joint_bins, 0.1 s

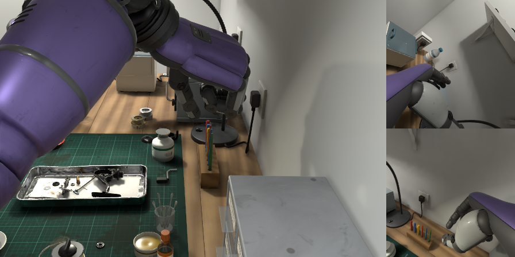R joints 79 17 -57 92 50 -78 62, 879 47 242, 3 39 -92, 99 13 9, 8, tips 26 57 218, 30 105 219, 8 77 131, -17 70 116, -37 69 104. L joints 18 23 16 142 14 -83 120, 739 523 331, 92 -40 -1, -37 -85 37, 168, tips 26 18 216, 37 -182 218, 7 -183 219, -22 -184 213, -49 -181 180. Torso joints 416. Camera 818 -739 563, 4 91 -42, 100 -3 3

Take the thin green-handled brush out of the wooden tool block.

130 125 127 123 131 127 124 13 128 128 128 128 128 128 128 128 128 128 128 128 128 128 128 128 128 128 128 128 128 128 255 128 128 128 128 128 128 128 128 128 128 128 128 128 128 128 128
